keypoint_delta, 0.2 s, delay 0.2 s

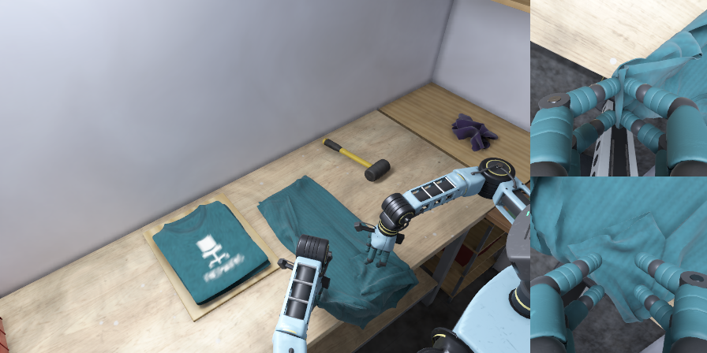R 282 1062 703, -17 99 -2, 23 5 97, 30, tips 19 -23 131, 19 23 131, -19 23 131, -19 -23 131. L 73 1009 542, 0 100 0, 47 0 88, 0, tips 18 10 129, 19 -5 127, -19 -8 128, -19 7 128. Base. Camera 2049, -3 71 71, 100 5 0

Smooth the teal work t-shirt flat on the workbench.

R480488575484501526513497524t500499500i500500500m500501500r500499500 L500500500500500500500500500t500481490i500524485m500526484r500474484 B500500500
